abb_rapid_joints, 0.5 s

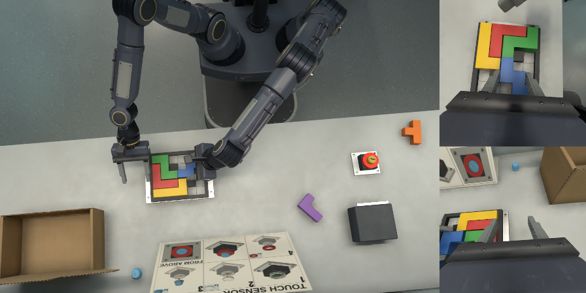R joints 38 21 3 101 63 16 80, 547 -465 79, 76 0 -64, 0 -100 0, 65. L joints -41 73 -4 46 18 54 119, 524 -291 50, 0 -55 -84, -100 1 0, 55. Torso joints 405. Base. Camera 767 -213 1309, -24 2 -97, 9 100 0
T_ROB_R: MoveAbsJ [37.8,20.6,3.1,100.9,62.8,16.1,80.2], vmax, fine, tool0;
T_ROB_R: g_MoveTo 65.4;
T_ROB_L: MoveAbsJ [-40.8,72.5,-4.5,46.5,17.9,53.9,119.4], vmax, fine, tool0;
T_ROB_L: g_MoveTo 54.6;
Set_torso [405.5];
Set_base [0.0,0.0,0.0];

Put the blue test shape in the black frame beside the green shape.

T_ROB_L: MoveAbsJ [-40.5,73.1,-4.4,46.9,18.0,53.1,118.9], vmax, fine, tool0;
T_ROB_L: g_MoveTo 69.6;
